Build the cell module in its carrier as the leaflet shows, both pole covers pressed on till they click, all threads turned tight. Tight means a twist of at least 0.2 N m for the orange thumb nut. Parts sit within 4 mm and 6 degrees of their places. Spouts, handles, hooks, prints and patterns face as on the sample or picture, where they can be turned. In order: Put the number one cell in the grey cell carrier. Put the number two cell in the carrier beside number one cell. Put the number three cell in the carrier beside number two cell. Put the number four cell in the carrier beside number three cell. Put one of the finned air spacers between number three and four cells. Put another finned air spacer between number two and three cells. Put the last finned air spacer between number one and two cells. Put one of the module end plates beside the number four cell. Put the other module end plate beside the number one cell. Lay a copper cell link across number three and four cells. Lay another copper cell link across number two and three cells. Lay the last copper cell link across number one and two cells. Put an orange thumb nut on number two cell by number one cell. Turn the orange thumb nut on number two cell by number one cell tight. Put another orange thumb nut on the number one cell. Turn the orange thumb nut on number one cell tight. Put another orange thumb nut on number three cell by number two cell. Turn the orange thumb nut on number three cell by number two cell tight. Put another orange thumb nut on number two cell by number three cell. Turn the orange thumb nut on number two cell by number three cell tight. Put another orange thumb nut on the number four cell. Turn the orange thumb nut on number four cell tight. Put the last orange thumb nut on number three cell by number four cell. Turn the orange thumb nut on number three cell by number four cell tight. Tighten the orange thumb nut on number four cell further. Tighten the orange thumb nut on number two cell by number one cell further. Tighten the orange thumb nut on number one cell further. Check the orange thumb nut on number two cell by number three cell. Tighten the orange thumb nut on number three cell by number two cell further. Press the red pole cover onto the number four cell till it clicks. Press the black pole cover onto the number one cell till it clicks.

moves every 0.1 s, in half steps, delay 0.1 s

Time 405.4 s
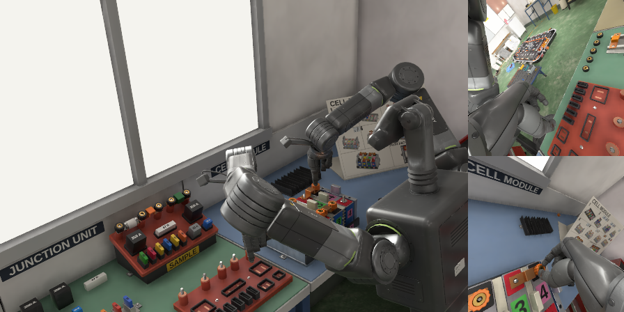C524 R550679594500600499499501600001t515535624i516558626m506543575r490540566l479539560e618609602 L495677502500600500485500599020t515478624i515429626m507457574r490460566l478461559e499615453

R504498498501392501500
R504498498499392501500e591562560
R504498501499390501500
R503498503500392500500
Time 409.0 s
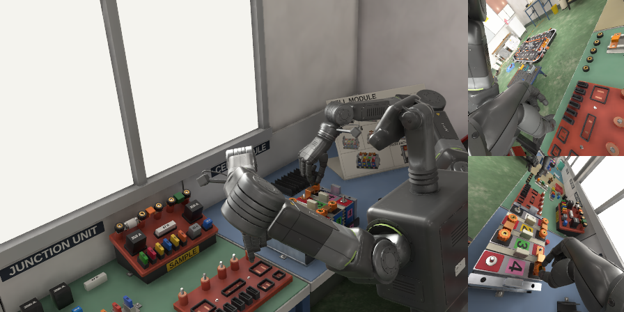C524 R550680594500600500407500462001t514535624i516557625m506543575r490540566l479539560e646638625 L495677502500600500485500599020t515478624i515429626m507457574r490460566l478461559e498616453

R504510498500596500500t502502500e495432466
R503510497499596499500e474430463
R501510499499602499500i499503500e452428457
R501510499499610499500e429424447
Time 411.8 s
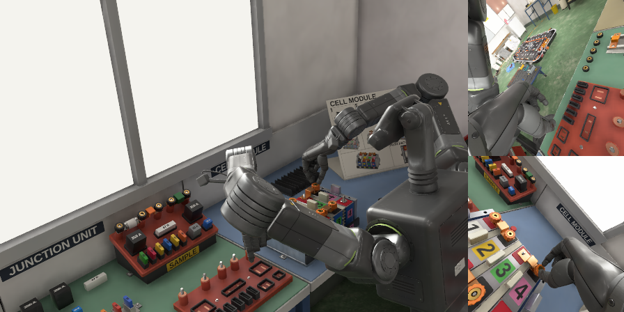C524 R550679594501600500408501540001t515535624i516558625m506543575r490540566l479539560e643626619 L495676502500600500485500599020t515478624i515429626m507457574r490460566l478461559e499615453

R500498500500406500500
R501498499500404500500e493548520
R501500499499400501500
R503500500499396501500
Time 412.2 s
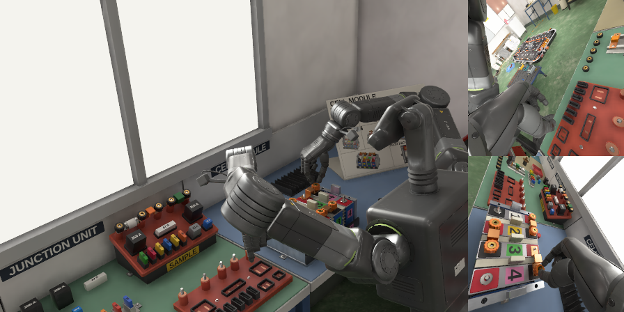C524 R550679594501600500403501475001t515535624i516558625m506543575r490540566l479539560e646637624 L495677502500600500485500599020t515478624i515429626m507457574r490460566l478461559e499616453

R503500500500392500500e433540512
R501498499500390500500
R500498497501390501500
R501500499500390500500e400518488
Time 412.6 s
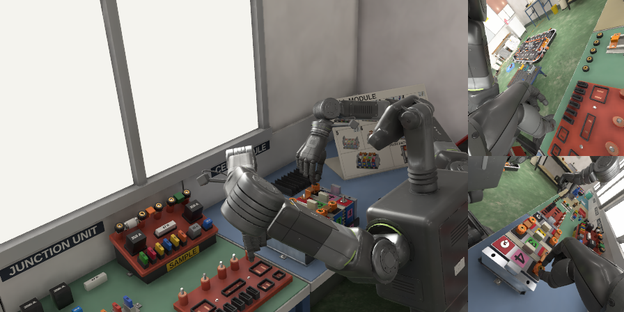C524 R550679594501600500445500416001t515535624i516558625m506543575r490540566l479539560e635646627 L495676502500600500485500599020t515478624i515429626m507457574r490460566l478461559e499615453

R501498499500388500500
R501498499500390500500e399502471
R501500499501394501500
R503498500501428501500
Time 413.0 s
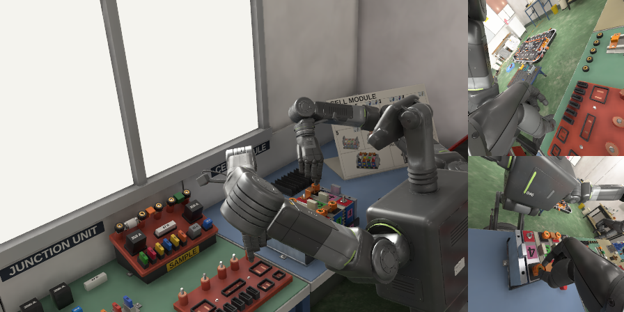C524 R550679594500600499518499402001t515535624i516558625m506543575r490540566l479539560e615649624 L495677502500600500485500599020t515478624i515429626m507457574r490460566l478461559e499615453

R503498500503468500500
R504498501
hold
hold
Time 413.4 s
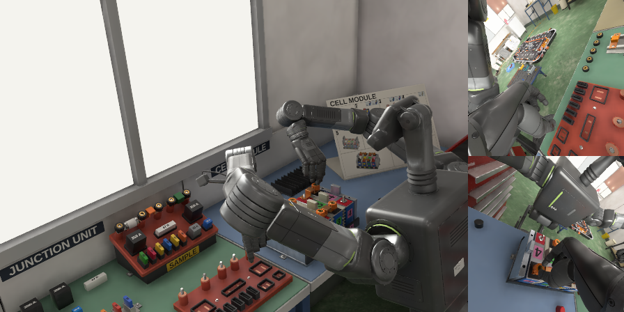C524 R550679594500600500549500413001t515535624i516558625m506543575r490540566l479539560e607649621 L494677502500600500485500599020t515478624i515429626m507457574r490460566l478461559e499616453

hold
R501508499
R503516500500508500500
R504514501500546500500e541504518
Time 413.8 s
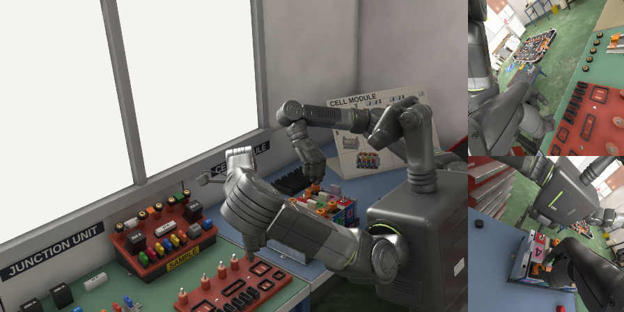C524 R550680594500600500548500412001t515535624i516558625m506543575r490540566l479539560e607650621 L494677502500600500485500599020t515478624i515429626m507457574r490460566l478461559e499616453

R503512503500588500500e577498529
R502512504500616500500i499503502e602496533
R502512504500620500500i499504502e609500528
R502512504500622500500i499505502e614492520
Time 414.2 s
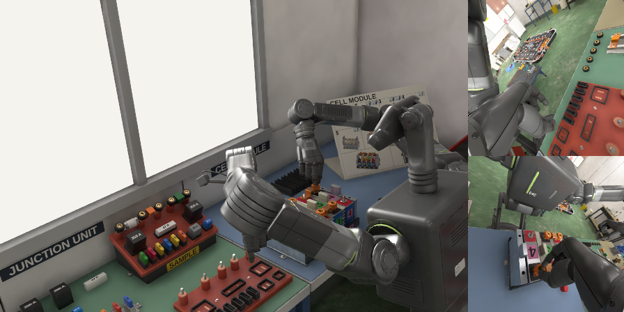C524 R550680593500600500501500400000t515535624i516555624m506543575r490540566l479539560e619649625 L495677501500600500485500599020t515478624i515429626m507457574r490460566l478461559e499615453

R502512504501622501500i499506502e610484510
R502512504501618501500i499507502e596472498
R501512501500616500500i499507502e579454487
R501512501500610500500i499508502e563438478
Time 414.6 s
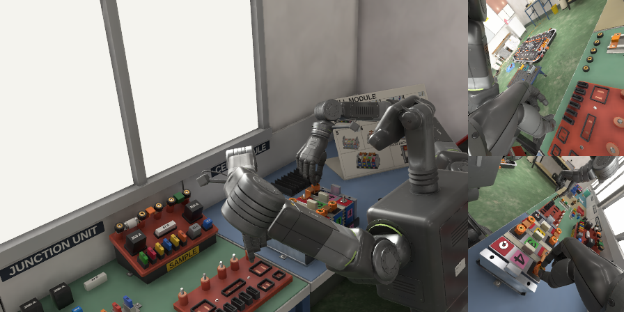C524 R550680593500600500428500431000t515535624i516555625m506543575r490540566l479539560e639645627 L495677501500600500485500599020t515478624i515429626m507457574r490460566l478461559e499616453

R503512500500602500500i498509502e537436474
R503512500500596500500e517432469
R503512500501596499500i498510502e493430466
R501512501501598499500i498511502e471430463
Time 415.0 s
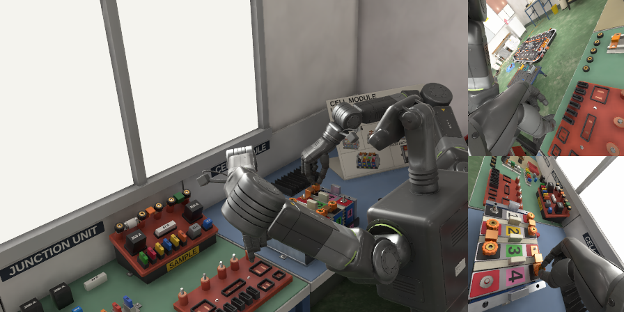C524 R550680593500600500400500495000t515535624i516555625m506543575r490540566l479539560e648632622 L495676501500600500485500599020t515478624i515429626m507457574r490460566l478461559e499615453

R501512501500604497500e448428459
R501512501500612497500i498511502e427426450
R501512501501616499500i498511503e409428440
R500512503501620499500i498511503e396436430
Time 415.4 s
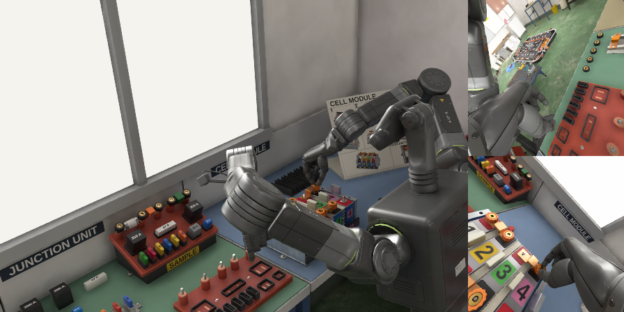C524 R550680593500600499421500561000t515535624i516557624m506543575r490540566l479539560e640617614 L495676501500600500485500599020t515478624i515429626m507457574r490460566l478461559e499615453

R501512501500620497500i498512503e393450431
R503512503500622497500e393468433
R503512503500622497500e398492449
R504512504500622497500i498512502
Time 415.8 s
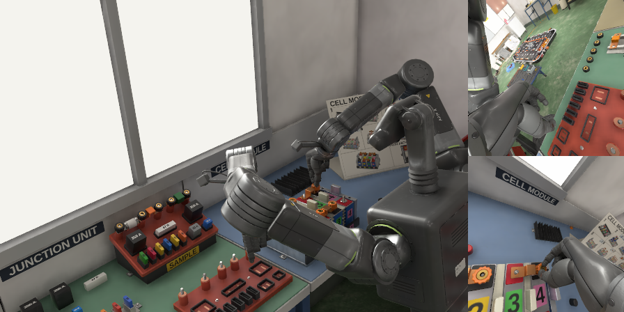C524 R549680593499600500490500600000t515535624i516557625m506543575r490540566l479539560e620607600 L495676501500600500485500599020t515478624i515429626m507457574r490460566l478461559e499615453

R504512504499622499500
R506512503499618499500
R504504501499584499500i498511503
R506496500
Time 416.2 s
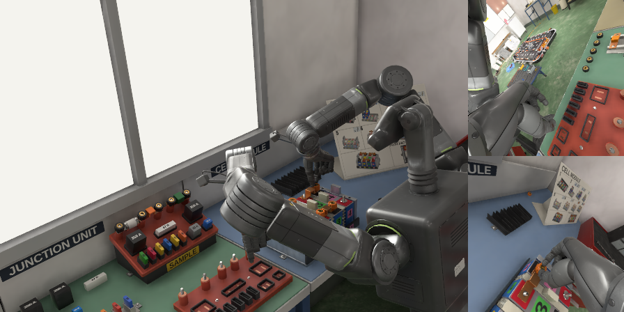C524 R549680594499600501566500575001t515535624i516559625m506543575r490540566l479539560e605609593 L494677501500600500485500599020t515478624i515429626m507457574r490460566l478461559e499615453

R507494501499474499500e513492501
R507496501497422500500i499504500
R504496498499390501500i501494499
R503498497500382500500i502491498e571492537
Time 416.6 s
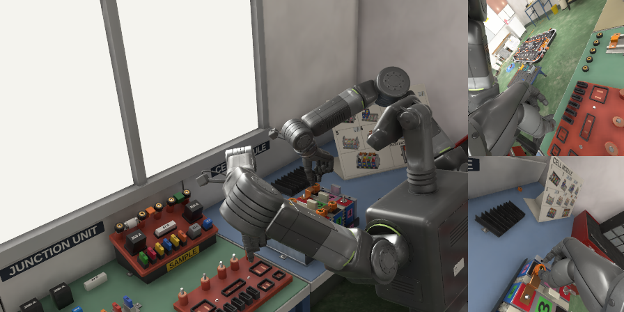C524 R550679594500600500561500579006t515535624i514568628m506544575r490540566l479539560e606608594 L494677502500600500485500599020t515478624i515429626m507457574r490460566l478461559e499615453

R501498499500384500500
R501498501500384500500
R503500500499382501500e597534566
R503500500499384501500
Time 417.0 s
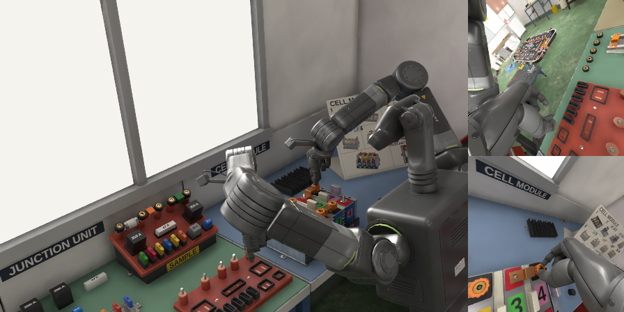C524 R550679594500600500484500599001t515535624i516559626m506543575r490540566l479539560e622609603 L495677501500600500485500599020t515478624i515429626m507457574r490460566l478461559e499615453

R503498500500382500500e597560563
R504498501500384500500
R503498500499390501500
R503500500499398501500e552572541
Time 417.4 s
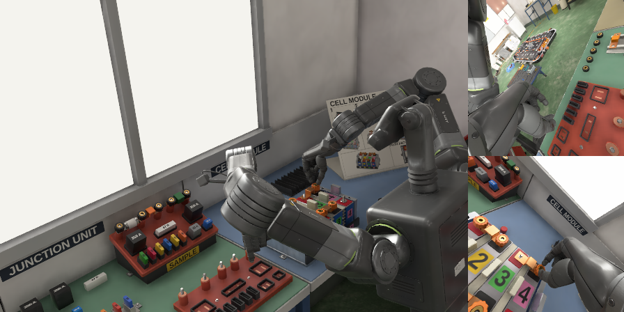C524 R550679594501600500417501556001t515535624i516559626m506543575r490540566l479539560e640620616 L495677502500600500485500599020t515478624i515429626m507457574r490460566l478461559e499616453

R501500501499402501500
R501498501500402500500
R501498501500402500500
R501498501500398500500
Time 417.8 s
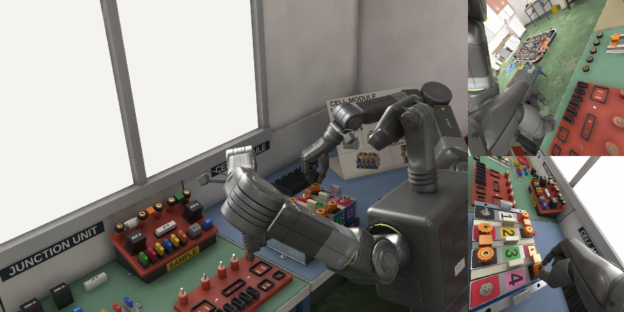C524 R550679594501600500400501490001t515535624i516559626m506543575r490540566l479539560e647634623 L495676502500600500485500599020t515478624i515429626m507457574r490460566l478461559e499616453

R501500499500394500500
R501500499499390501500
R501500499499386501500e415534504
R501498499500382500500
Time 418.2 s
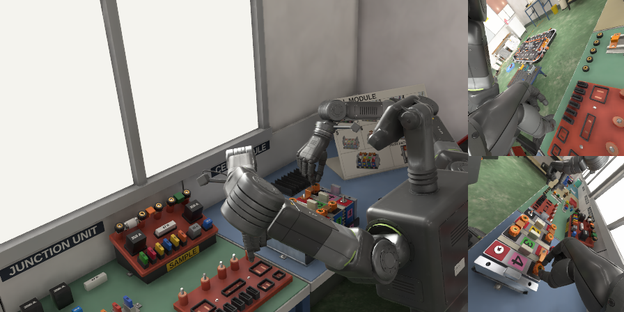C524 R550679594500600500432500427001t515535624i516559626m506543575r490540566l479539560e638646627 L495677502500600500485500599020t515478624i515429626m507457574r490460566l478461559e499615453

R500498497501380501500
R501500499500382500500e391506475
R501500499501386499500
R501498499503420500500
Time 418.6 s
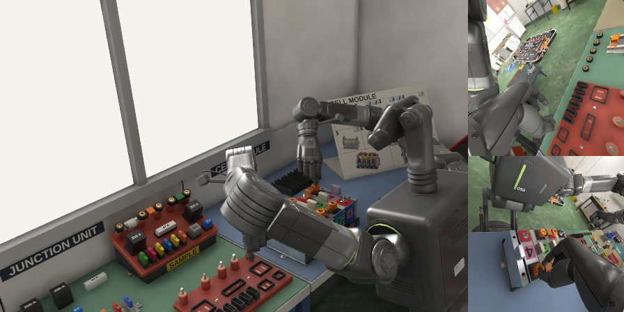C524 R550680594500600499506499400001t515535624i516559626m506543575r490540566l479539560e618650625 L495677502500600500485500599020t515478624i515429626m507457574r490460566l478461559e499616453

R501498499503462500500
R504498501
hold
hold
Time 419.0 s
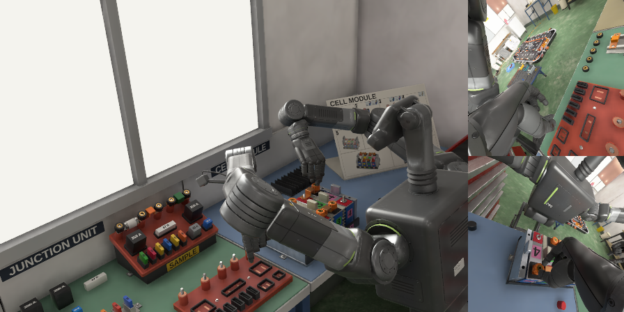C524 R549679593500600500541500409001t515535624i516559626m506543575r490540566l479539560e609650621 L494677502500600500485500599020t515478624i515429626m507457574r490460566l478461559e499615453

hold
R503508500
R503516500500508500500
R504514501500546500500e541506518
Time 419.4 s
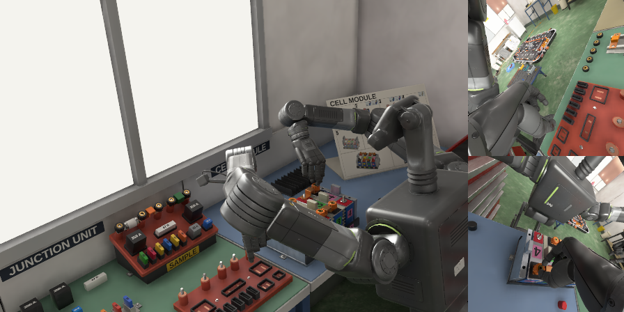C524 R550680593500600500541500409001t515535624i516559626m506543575r490540566l479539560e609650622 L494677502500600500485500599020t515478624i515429626m507457574r490460566l478461559e499615453

R503510503500588500500i499500500e578498527
R503510503500614500500t500501500e602498530
R503510503500622500500e607494524
R503510503500622500500e610488516
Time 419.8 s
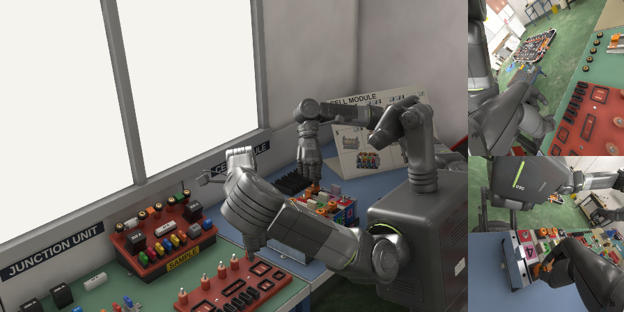C524 R550680593500600500483500401001t514534624i516558625m506543575r490540566l479539560e621649626 L495676502500600500485500599020t515478624i515429626m507457574r490460566l478461559e499615453

R503510503500620500500t501502500e601476505
R501510501500614500500e588468495
R503510500500610500500e570450485
R503510500500604500500e551442479
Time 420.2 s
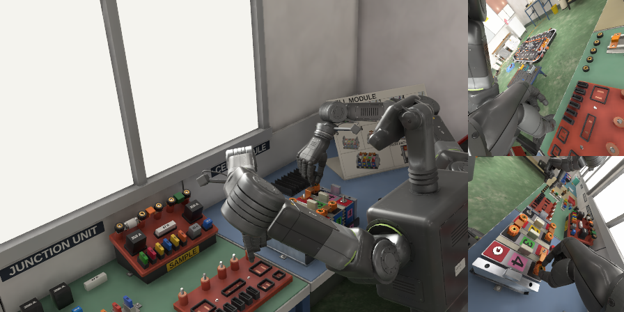C524 R550681594500600500417500444001t514535625i516558625m506543575r490540566l479539560e641644627 L495677502500600500485500599020t515478624i515429626m507457574r490460566l478461559e499615453

R503510500500600500500t502502500i500502501e531436474
R503510500500598500500i499502500e507436471
R503510497501596499500t502502499e487432470
R503510497499596499500e466434466
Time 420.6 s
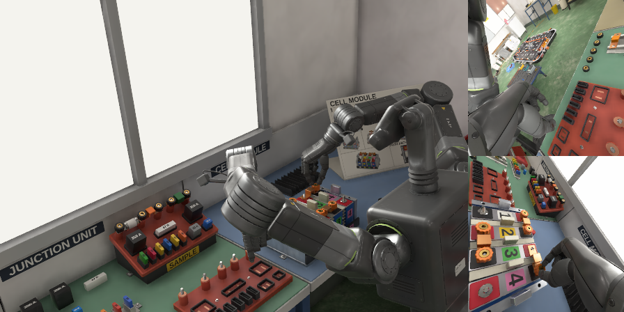C524 R550681594500600500400500509001t514535625i516558625m506543575r490540566l479539560e648632622 L495676502500600500485500599020t515478624i515429626m507457574r490460566l478461559e499615453

R501510499499602499500t503502499e444430458
R501508499500612497500e422426449
R501508499501618499500t503501500i499501501e403428437
R501508499501622499500e394438432
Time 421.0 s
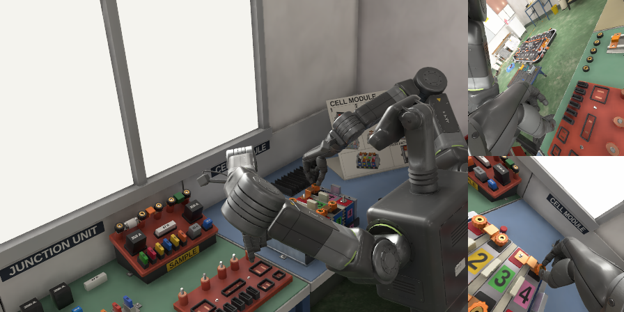C524 R550681594500600499431501572000t515536624i516559625m506543575r490540566l479539560e639618614 L495677502500600500485500599020t515478624i515429626m507457574r490460566l478461559e499616453

R501508499501622499500e393454431
R503510500500622497500e395472435
R503510500499622499500e402486441
R504510498499622499500t501501500e410500451
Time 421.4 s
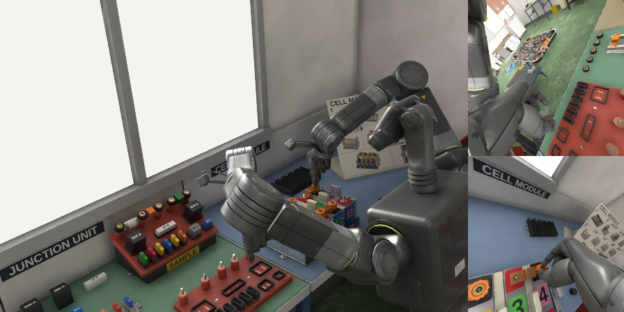C524 R550681594499600500507500600001t516535624i516559626m506543575r490540566l479539560e619608601 L495677501500600500485500599020t515478624i515429626m507457574r490460566l478461559e499616453

R504510498499622499500e420512463
R504510498499620499500t500501500e432522474
R503502497499588499500t499500500
R503494497
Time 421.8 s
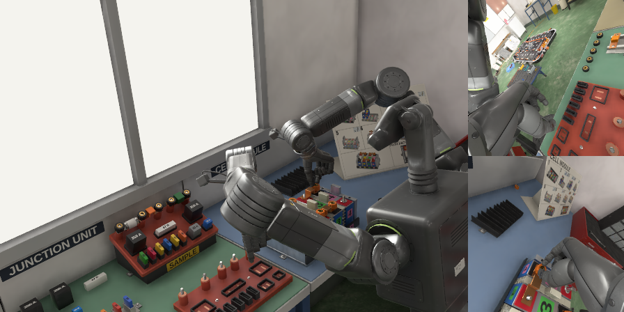C524 R550681594500600500577500563000t517536624i516559626m506543575r490540566l479539560e604609592 L494677502500600500485500599020t515478624i515429626m507457574r490460566l478461559e499615453

R503492497500480500500t499500500
R504492498499426501500t499499500i500499500
R504494498499394501500e555482523
R503496500499382501500
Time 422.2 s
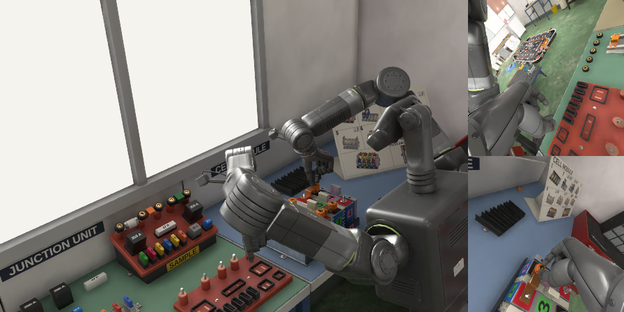C524 R550680594500600499561500579001t516536624i516559626m506543575r490540566l479539560e605609593 L494677501500600500485500599020t515478624i515429626m507457574r490460566l478461559e499616453

R503498500501382501500i500499499
R503500500500384500500e584512554
R503498500500384500500
R503498500500384500500e597540566
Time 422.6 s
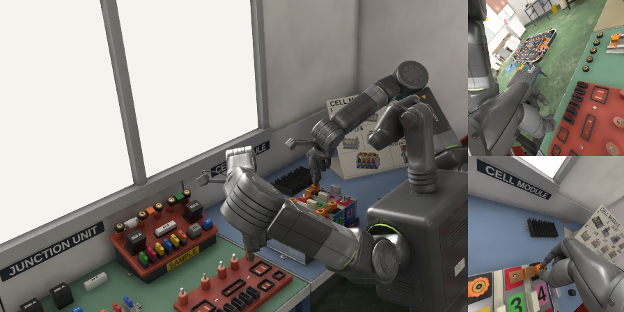C524 R550680594501600499484501599001t515535624i516558625m506543575r490540566l479539560e620608601 L495677502500600500485500599020t515478624i515429626m507457574r490460566l478461559e499615453

R503500500499382501500
R503500500499382501500e595570564
R503498503499388501500
R504498501500396500500
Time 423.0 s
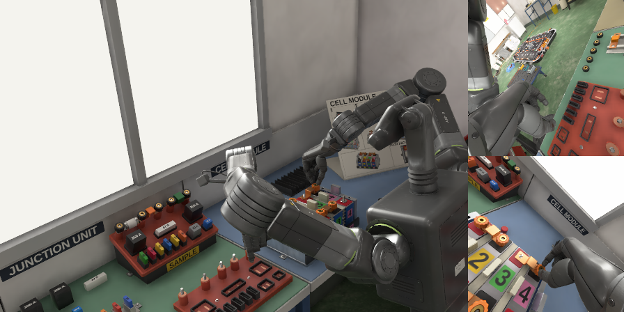C524 R550680594501600500417501556001t515535624i516558625m506543575r490540566l479539560e638619614 L495677502500600500485500599020t515478624i515429626m507457574r490460566l478461559e499615453

R503498500500402500500
R501500499499402501500e518580537
R500500500499402501500
R501500501500400500500
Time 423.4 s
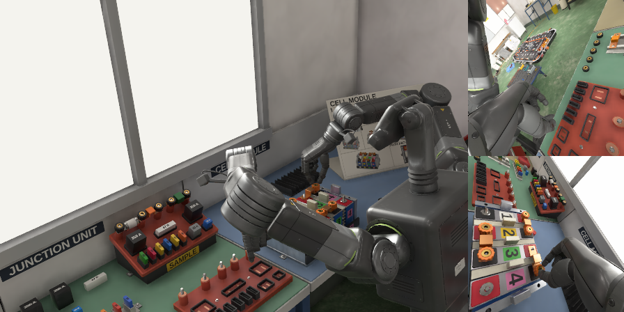C524 R550679593500600500401500490001t515535624i516558625m506543575r490540566l479539560e647634623 L495676502500600500485500599020t515478624i515429626m507457574r490460566l478461559e499615453

R503498500500398500500
R501498499500392500500
R501500499500386500500e421536507
R501500499500382500500
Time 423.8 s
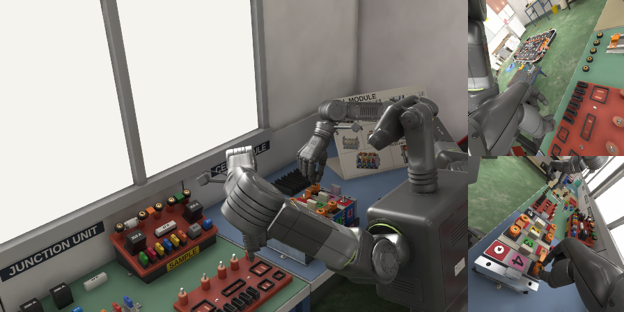C524 R550679594501600500431501427001t515535624i516558625m506543575r490540566l479539560e640646627 L495676502500600500485500599020t515478624i515429626m507457574r490460566l478461559e499615453

R501498499499382501500
R501498499500380500500e390512479
R501500499500382500500
R501498499503410500500
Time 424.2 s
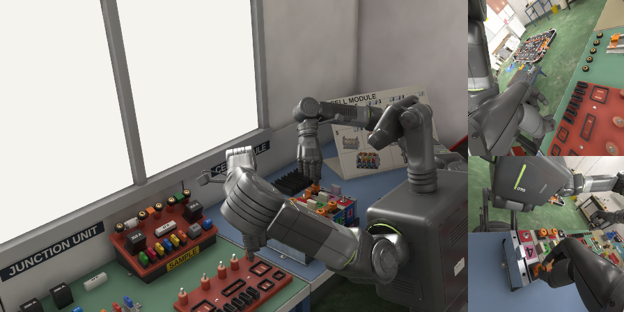C524 R550679594500600500506500400001t515535624i516558625m506543575r490540566l479539560e621651626 L495676502500600500485500599020t515478624i515429626m507457574r490460566l478461559e499615453

R501500499501454499500
R503498500503488500500
hold
hold
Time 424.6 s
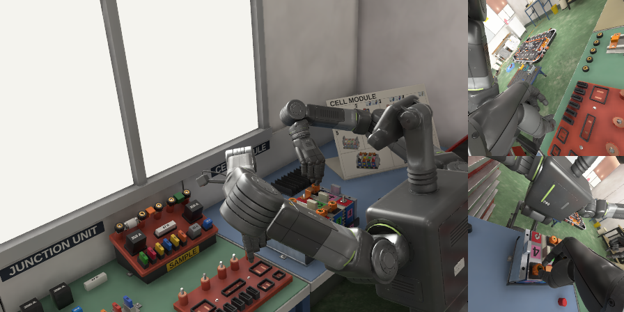C524 R550680593500600500536500407001t515535624i516558625m506543575r490540566l479539560e610651622 L494677502500600500485500599020t515478624i515429626m507457574r490460566l478461559e499615453

R501498501500500500500
hold
R503504500
R504514498
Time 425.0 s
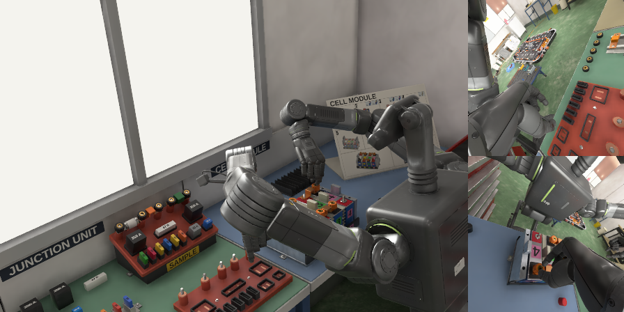C524 R550680594500600500536500407001t515535624i516558625m506543575r490540566l479539560e610651622 L494677502500600500485500599020t515478624i515429626m507457574r490460566l478461559e499615453

R503516500500528500500e527502511
R503512503501574499500e563496522
R503512506503608500500e599500530
R503512506501620501500i499504502e609494525
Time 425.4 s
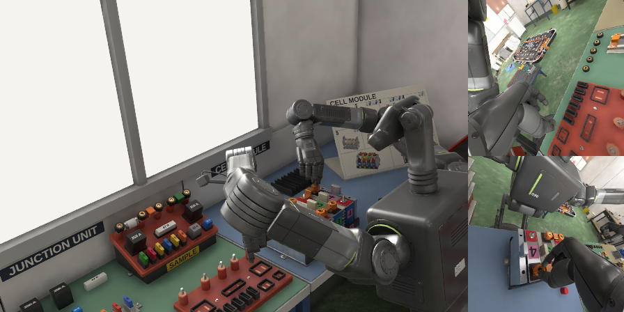C524 R550680593501600500505500400000t515535624i516556624m506543575r490540566l479539560e615651624 L495677501500600500485500599020t515478624i515429626m507457574r490460566l478461559e499616453

R502512504500620500500e609490517
R500512503500620500500i499505502e599478506
R500512503500618500500i499506502e591470498
R503512503501610501500e573456488
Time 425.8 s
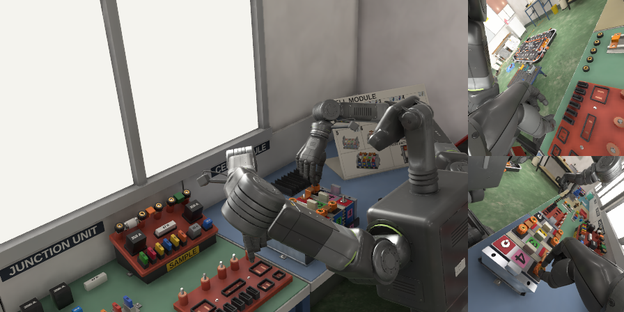C524 R550680593500600500431500428000t515535624i516555625m506543575r490540566l479539560e636648628 L495677501500600500485500599020t515478624i515429626m507457574r490460566l478461559e499616453

R503512503500602500500i499507502e554446482
R501512501500598500500i499508502e531440477
R501512501501596499500e510436474
R503512500501598499500i498509502e489434471
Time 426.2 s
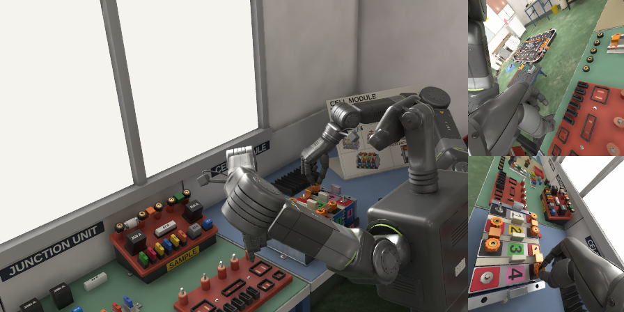C524 R550680594500600500401500489000t515535624i517555625m506543575r490540566l479539560e647637624 L495676501500600500485500599020t515478624i515429626m507457574r490460566l478461559e499616453

R503512500501600499500i498510502e467434468
R501512501500604497500i498510502e446430462
R501512501500612497500i498510502e423428454
R501512501500618497500i498511502e405430444
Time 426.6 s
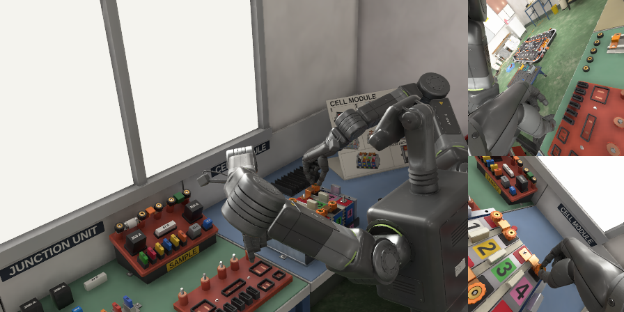C524 R550680593500600499417500555000t515535624i516556625m506543575r490540566l479539560e643624618 L495676501500600500485500599020t515478624i515429626m507457574r490460566l478461559e499616453

R501512501501622499500e395440438
R503512503501622499500e393454433
R503512503500622497500i498511503e396468436
R503512503500622497500e401484443
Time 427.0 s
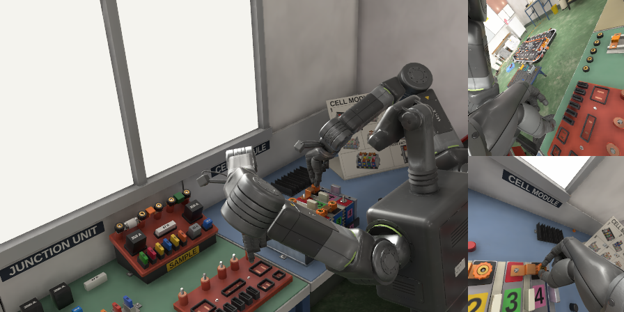C524 R550680593499600500484500599000t515535624i516557625m506543575r490540566l479539560e624611606 L495677501500600500485500599020t515478624i515429626m507457574r490460566l478461559e499616453

R503512503500620497500i498511503e410498451
R506512503500620497500e421504453
R506512503497622497500e431512462
R506512500497604497500i498511502e448516477
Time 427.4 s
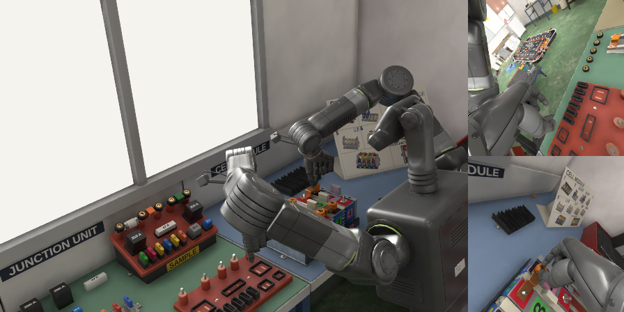C524 R549680594499600501562500579001t515535624i516558626m506543575r490540566l479539560e607609595 L494677501500600500485500599020t515478624i515429626m507457574r490460566l478461559e499615453

R507512498499560499500
R508512497499524499500i497511502
hold
R506512497
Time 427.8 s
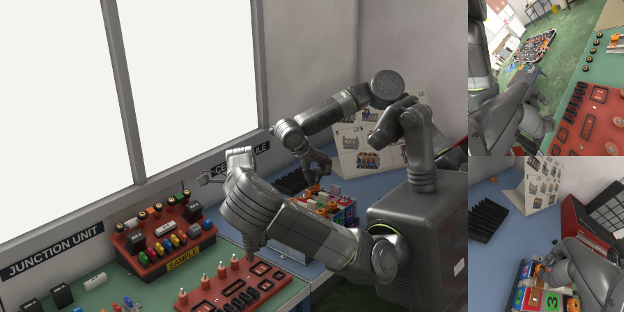C524 R549680594500600501586499550001t515535624i516558625m506543575r490540566l479539560e601610592 L495677502500600500485500599020t515478624i515429626m507457574r490460566l478461559e499615454

Rt500499500i497513502
R500500506497500500500t500493500i497520501
R497484519499500501500t500487500i497527500
R496488553507504507500t500488500i499519499
R496500582518508510500i501500499
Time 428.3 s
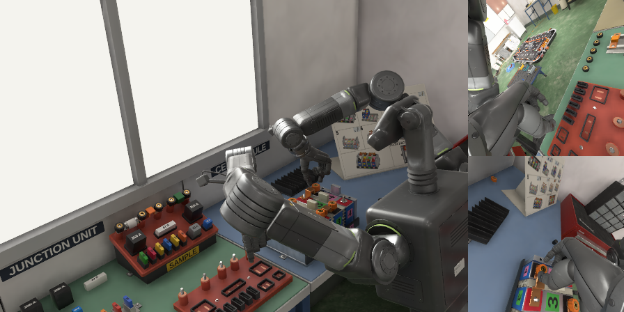C524 R549680596500600501586500550016t515529624i514576627m506543575r490540566l479539560e601611592 L494677502500600500485500599020t515478624i515429626m507457574r490460566l478461559e499615453

R497522602520508510500i502491500
R500530608522506512500
R503534607521506513500
R506534607522506512500e512532540
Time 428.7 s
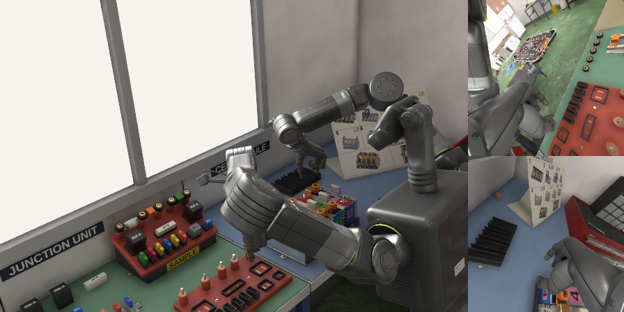C524 R547682614494599513589500546022t515521624i515574626m506543575r490540566l479539560e602614597 L495677502500600500485500599020t515478624i515429626m507457574r490460566l478461559e499615453

R508534607520506510500e517550556
R510532609519504509500e514552553
R513530608519504509500
R513524608519504509500
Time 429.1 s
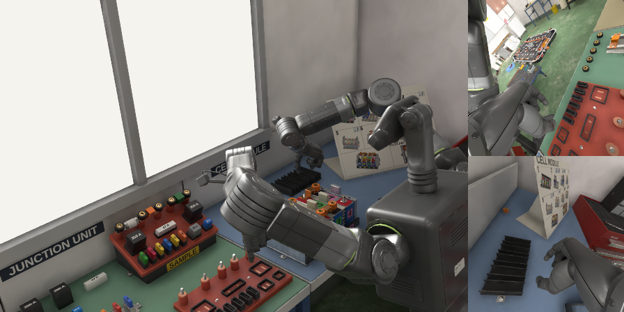C524 R548689637487596526590500543022t515521624i515573626m506543575r490540566l479539560e605622607 L495677502500600500485500599020t515478624i515429626m507457574r490460566l478461559e499615453

R518524608519504509500e520546540
R520522609517502508500e528558547
R523522609517502508500e528570550
R524518611517502508500e525564541
